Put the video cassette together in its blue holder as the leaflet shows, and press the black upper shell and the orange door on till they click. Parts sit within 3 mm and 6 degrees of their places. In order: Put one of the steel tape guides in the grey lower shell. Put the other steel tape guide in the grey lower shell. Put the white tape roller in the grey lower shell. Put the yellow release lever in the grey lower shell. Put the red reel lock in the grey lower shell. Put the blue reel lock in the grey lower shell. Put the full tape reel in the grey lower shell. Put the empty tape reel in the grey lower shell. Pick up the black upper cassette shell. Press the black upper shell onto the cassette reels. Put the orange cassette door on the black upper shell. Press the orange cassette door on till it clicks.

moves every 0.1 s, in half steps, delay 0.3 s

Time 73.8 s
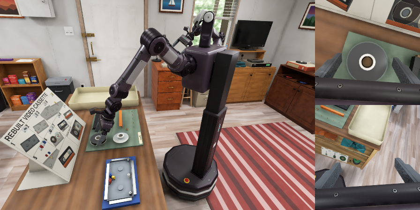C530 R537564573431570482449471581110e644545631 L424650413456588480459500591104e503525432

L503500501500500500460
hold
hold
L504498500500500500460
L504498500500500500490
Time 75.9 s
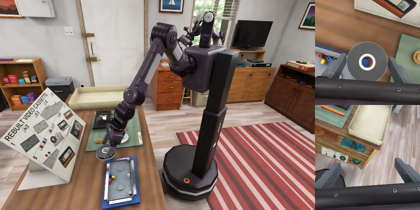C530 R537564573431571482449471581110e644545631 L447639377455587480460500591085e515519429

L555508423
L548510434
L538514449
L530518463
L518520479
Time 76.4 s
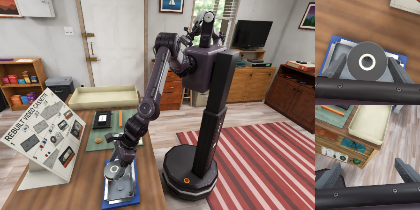C530 R538564572432571482449471581110e644545631 L461640356456587480460500592085e518527421

L509518492
L506512499
L505506502
hold
L504500500
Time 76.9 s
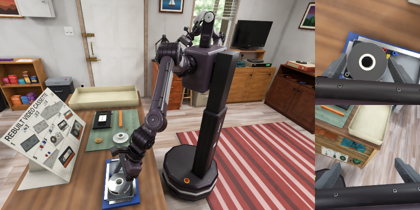C530 R538564572431571482449471581110e644545631 L468645345455587480460500592085e520535416

hold
hold
L505502502
L506504503503500501500
L506510503
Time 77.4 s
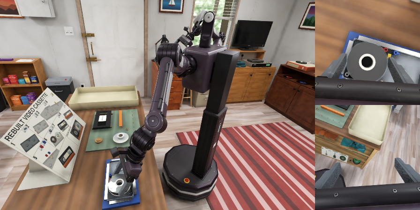C530 R538564573431571482449471581110e644545631 L468646344456587480460501592085e520535416

L505514502
L504516500
L503514501
L504510503
L505506502
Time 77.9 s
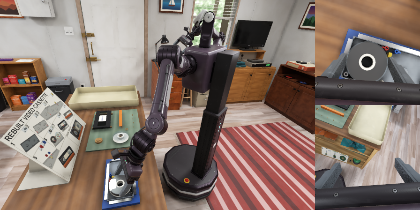C530 R538564573431571482449471581110e644545631 L468648345455587481460499591085e520537415

L505506502
hold
L504502500
hold
hold
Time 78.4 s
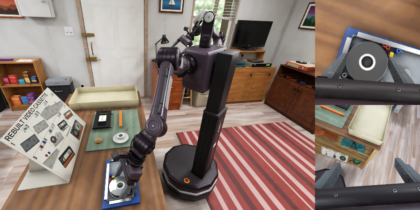C530 R538564573431571482449471581110e644545631 L468651345455587481460499591085e520539414

hold
L503500501500500500510
L503500501500500500509
hold
L505500502
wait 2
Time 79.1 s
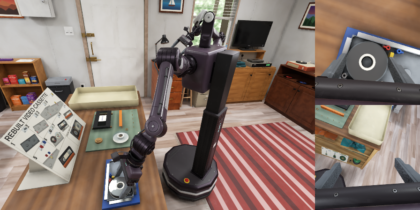C530 R537564573431571482449471581110e644545631 L468651345456588481460499591085e519539414

L503492501
L500474504500496500500
L487462519500490500510
L465460540500484500500
L449468561499480498500
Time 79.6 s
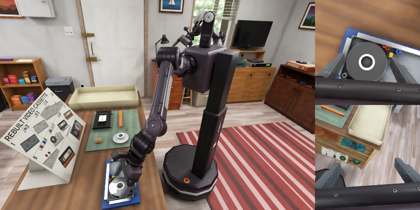C530 R537564573431571482449471581110e644545631 L468650345455587481460499592094e520539415

L444478575499476498500
L446486583502476499500
L453492588502476499500
L463494594500476500500
L472496598500476500500
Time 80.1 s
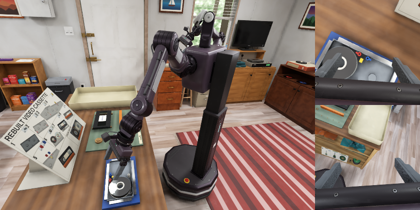C530 R537564573431571482449471581110e644545631 L455641360460588473443500582104e516525424

L483498601500476500500
L493502602500476500500
L505504603501476497500
L516506601501476497500
L523508595500478500500
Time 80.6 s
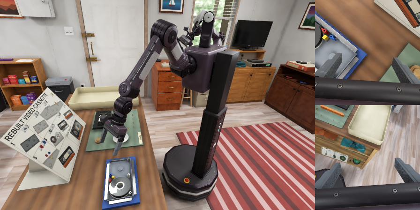C530 R537564573431571482449471581110e644545631 L447640384467588465427500568104e514516432

L528512583500480500500
L528516567502482499500
L523522549502486499500
L515526531500490500500
L509524511
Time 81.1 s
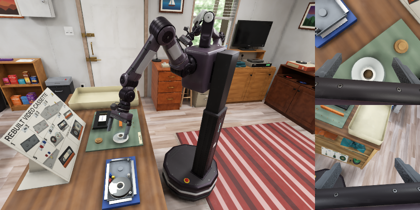C530 R538564573431571482449471581110e644545631 L452642413477588459413500549104e512515435

L505516502
hold
hold
hold
L502500499
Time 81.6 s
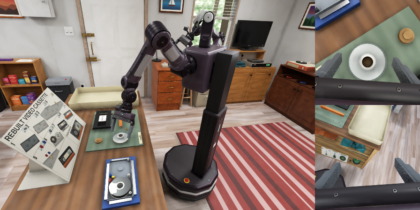C530 R537564573431571482449471581110e644545631 L454648418480588458410500544104e508519434

L502506499502502499500
L500512500503502498500
L502514499504500500500
L503510498
L504506500
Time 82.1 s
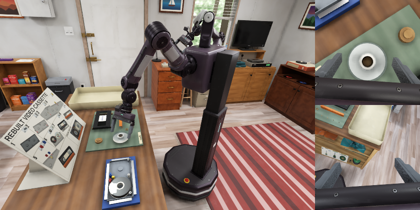C530 R537564573431571482449471581110e644545631 L454649418480589459410501544104e507519434

hold
hold
L502500499500502500460
L502500499500502500460
L503498498500500500460
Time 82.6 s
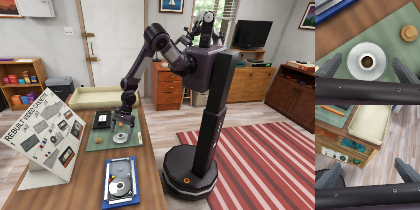C530 R537564573431571482449471581110e644545631 L454651418480590460410500544104e506521433

hold
L504498500
L504500500500500500460
L504500500500500500490
L503500498500502500490
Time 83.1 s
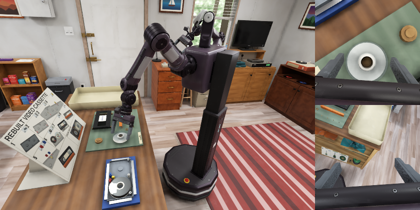C530 R537564573431571482449471581110e644545631 L454651418480590460410500544095e506521433

L503496498500502500490
L503482498498500501500
L503468494498498501500
L510460469500492500500
L517462440500488500500
L520474418500486500500
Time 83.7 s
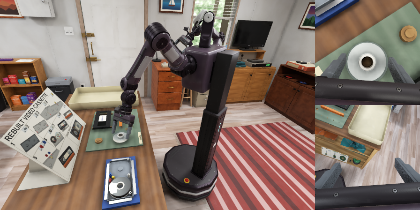C530 R537564573431571482449471581110e644545631 L454649418480590460410500544085e507520433

L523486407500482500500
L523494402500482500500
L523496402500484500500
L522498405498484501500
L524500408498484501500
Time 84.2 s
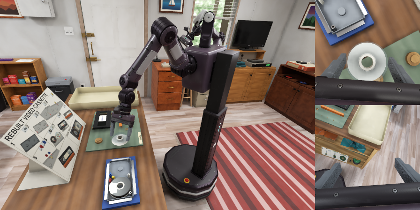C530 R538564573431570482449471581110e644545631 L457641401486590458406500533085e514515434

L523504418497484499500
L518508430500486500500
L515512446500490500500
L513514458498494501500
L510516476498496501500
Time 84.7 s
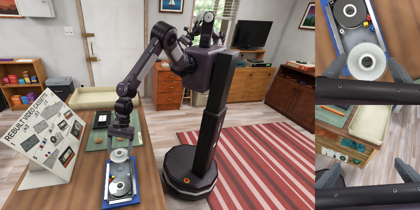C530 R538564573431571482449471581110e644545631 L462642376492590456402500518085e514519430

L507514492
L503508498
L503504501
hold
hold
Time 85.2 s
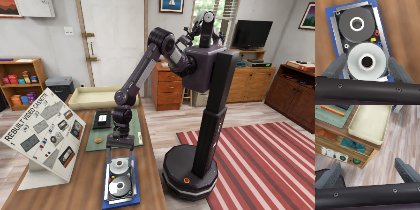C530 R537564573431571482449471581110e644545631 L464646366495590456401500511085e511524427

L504500500
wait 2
L506502499
L507504501
L507508501
L504510500
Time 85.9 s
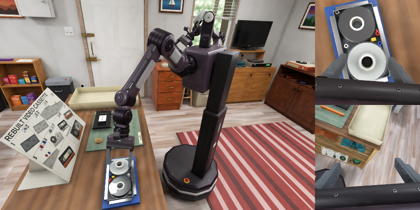C530 R537564573431571482449471581110e644545631 L464647366495590456401500511085e511524427

L503512498
L504512500
L504510500
L504508500
hold
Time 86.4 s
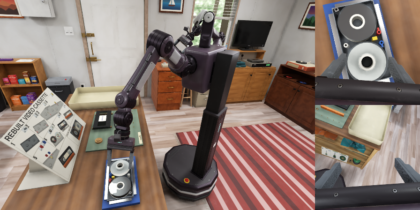C530 R537564573431571482449471581110e644545631 L464649366495590456401500511085e510526426

L503502498
hold
hold
hold
L504500500499500498510
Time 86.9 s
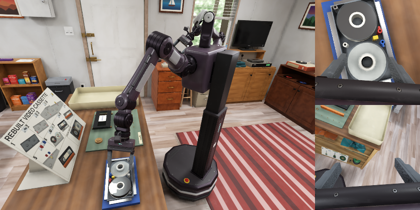C530 R537564573431571482449471581110e644545631 L464651366495590456401500511085e509527426

L504500500499500498508
hold
hold
hold
hold
L503490501
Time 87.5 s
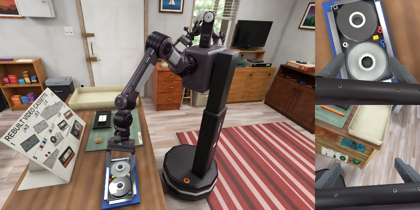C530 R537564573431571482449471581110e644545631 L464651366496590456401501511094e509527426

L500472504501498502500
L491458521501496502500
L477456549503494501500
L467464571503494498517
L458474585503492498500
L455484592504492500500
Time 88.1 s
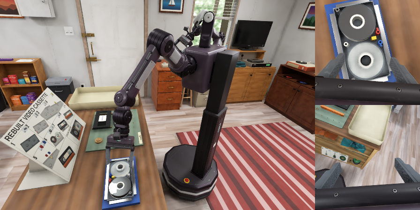C530 R537564572431571482449471581110e644545631 L463646368496590456400500510093e511524427

L455488592504492500500
L455492592504492500500
L456496593504490500500
L456498593504490500500
L454498594505492502500
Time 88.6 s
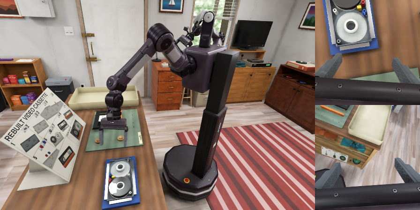C530 R537564573431571482449471581110e644545631 L451639391500591459400500502110e510521431

L454498594505492502500e430552519
L456500593504492500500e425554526
L458502592504492500500e423560530
L460502591504492500500e423558539
L460504589504492503500e423550555
